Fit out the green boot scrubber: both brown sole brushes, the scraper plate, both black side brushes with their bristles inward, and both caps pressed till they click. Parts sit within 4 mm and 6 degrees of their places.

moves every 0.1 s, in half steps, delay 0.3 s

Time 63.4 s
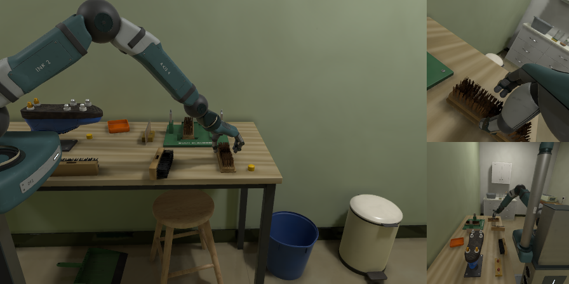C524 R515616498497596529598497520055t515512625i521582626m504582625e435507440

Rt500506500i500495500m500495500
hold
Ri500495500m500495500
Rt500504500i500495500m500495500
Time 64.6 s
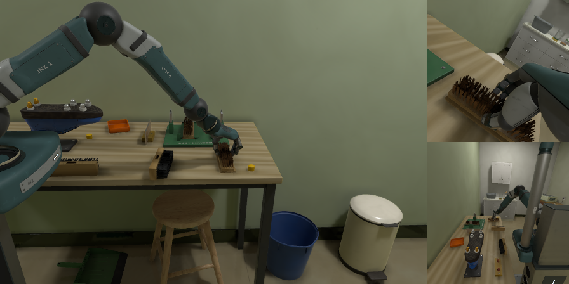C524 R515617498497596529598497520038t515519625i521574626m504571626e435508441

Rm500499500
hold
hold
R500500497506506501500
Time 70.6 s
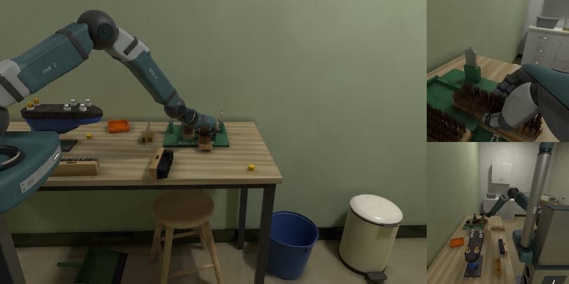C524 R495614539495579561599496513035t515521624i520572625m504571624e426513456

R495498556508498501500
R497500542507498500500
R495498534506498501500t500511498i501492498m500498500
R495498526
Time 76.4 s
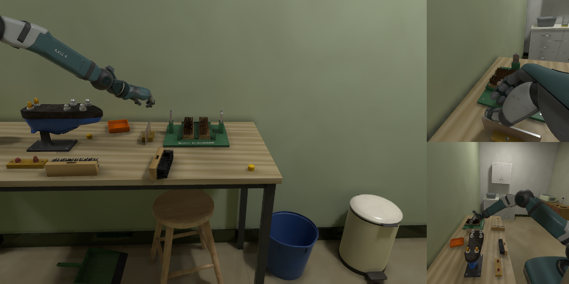C524 R431592552495570571600499508017t515531624i521563625m504563626e355511454

R511538492498502501500
R506518495
hold
hold
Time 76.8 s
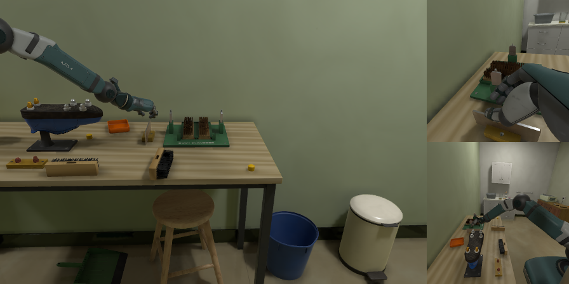C524 R434601550496570571600500506017t515531624i521563625m504563626e357516456

hold
R500518500
R500536500502500499500
R500542500
R500534500
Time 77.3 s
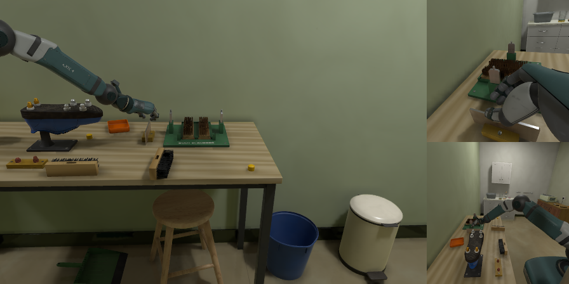C524 R434604550496570571600500506017t515531624i521563625m504563626e359519456

R499530498
R499526498
R500516500
hold
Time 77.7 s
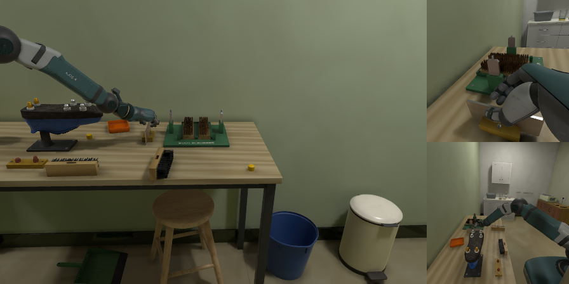C524 R434612550496570571600500506017t515531624i521563625m504563626e360523458

hold
Rt500505500i500496500m500494499
hold
Ri500495500m500495500
Rt500504500i500495500m500496500
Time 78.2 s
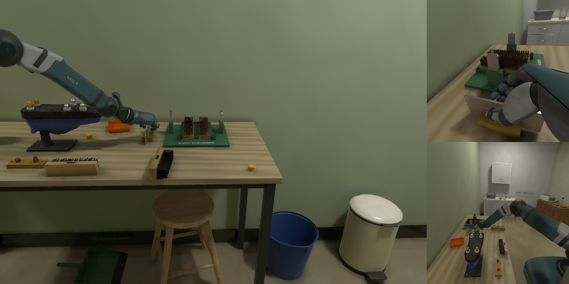C524 R434614550496570571600500506017t515531624i521563625m504563626e360525458

Rt500504500i500495500m500496500
Rt500504500i500495500m500495500
Rt500504500i500495500m500498500
Rt500503499i500498499m500499499
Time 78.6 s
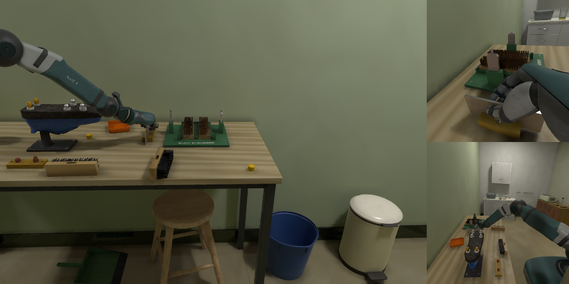C524 R434614550496570571600500506006t515536624i521557625m504557625e360525458

Rt501510496i499495497m500498498
Rt502516493i499491495m500495497
Rt502516494
Rt501515494i499490496
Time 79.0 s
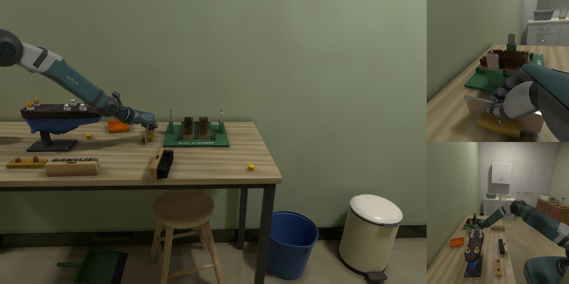C524 R434614550496570571600499506001t515538625i521554626m504554626e360525458

hold
hold
R500482500
R500464500
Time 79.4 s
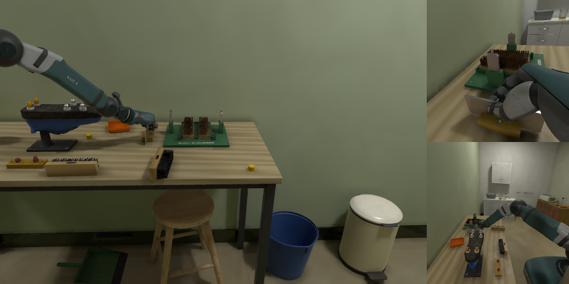C524 R434614550496570571600500506000t516540624i521554625m504554625e360525458

R500448500
R493444500
R467442510500496500500
R440442523500492500500
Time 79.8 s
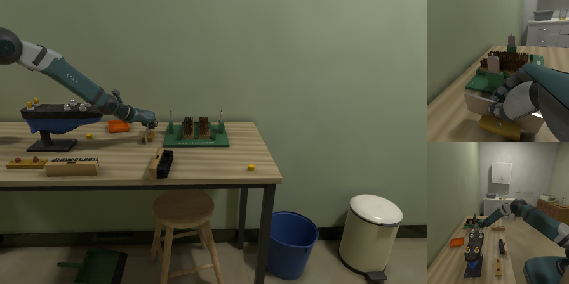C524 R434611550496570571600500506000t515540624i521554625m504554625e360523458

R417448530500488500500m501493497
R407456533502486499500
R404460532502486499500
R403458531502484499500
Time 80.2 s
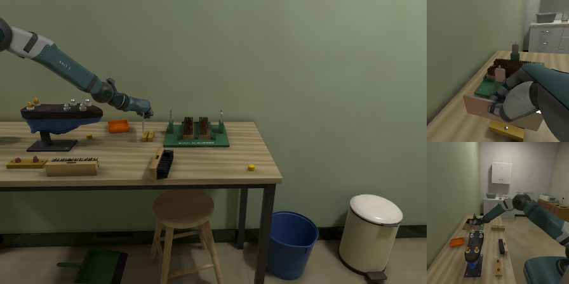C524 R428599552494570571600500509000t514540624i521554625m504555625e355514456

R400456527500484500500
R398456524500484500500
R398458521502484499500
R397458520502484499500
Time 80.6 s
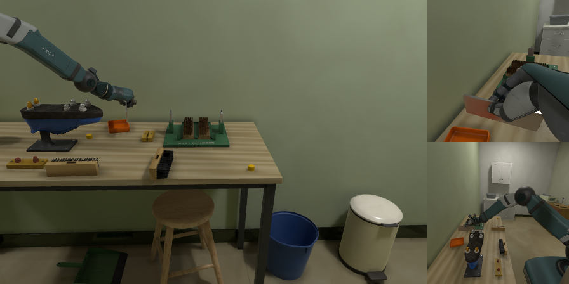C524 R408591559487569571598498519000t515540624i521553625m505554625e346505456

R396456515503484500500
R397456513501484502500
R397456510500484500500
R398456507500484500500
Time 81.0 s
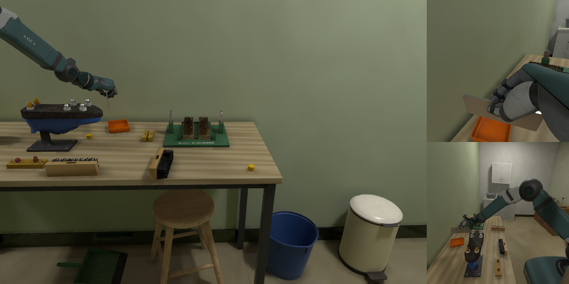C524 R387582563480569570595497530000t515540624i521553625m505554625e336496454

R397454503503484500500
R396454498503484500500
R396454495502484499500t503514495m500493496
R398454494500484500500
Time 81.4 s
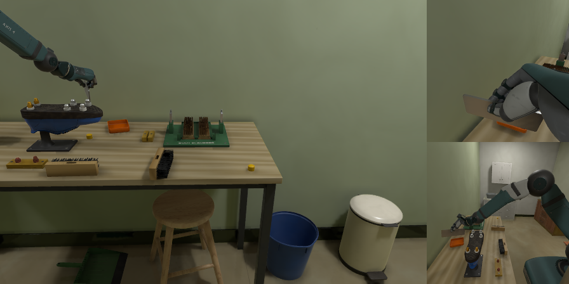C524 R365573565472568568591497540000t515540624i521553625m505554625e327489450

R400456490500484500500
R406458488502484499500
R424466489502488499500
R444474492501492502500
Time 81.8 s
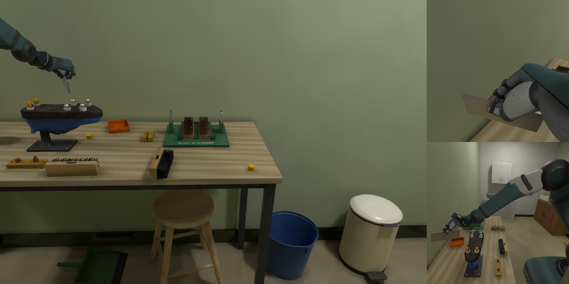C524 R344564564465567565586496550000t515540624i521553625m504554625e318483443

R469484496
R487494500500498500500
hold
hold
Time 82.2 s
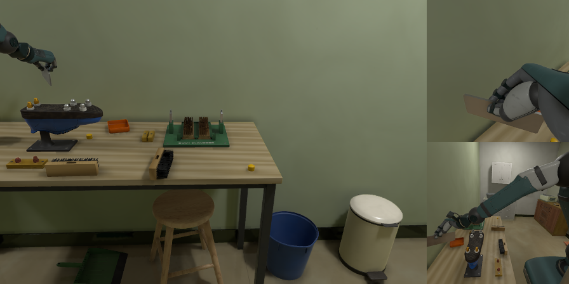C524 R327556562459567562581495558000t515540624i521553625m504554625e313478437

hold
R500498497
B502500500
B506500498
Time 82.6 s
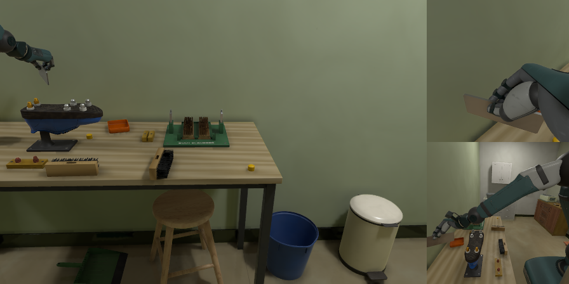C524 R327556562459567562581495559000t515540624i521553625m504554625e313479437

B513500494
B520500490
B527500487
B533499484
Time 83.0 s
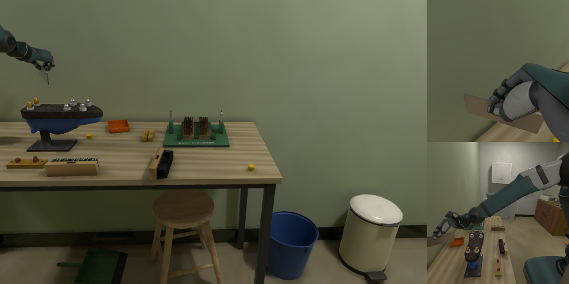C524 R328556562459567562581495559000t515540624i521553625m504554625e314479437

B539499481
B546499480
B551499479
B556499475
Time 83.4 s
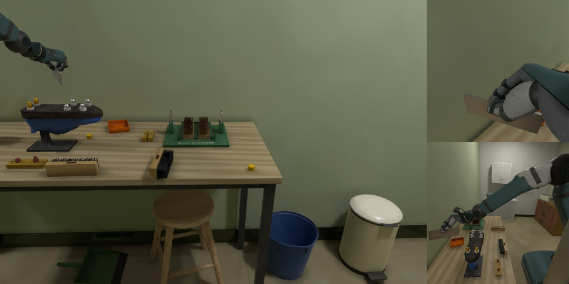C524 R344557561461567564583495556000t515540624i521553625m504554625e326479437

B560498473
B564498471
R503498498 B567498470
B570498469
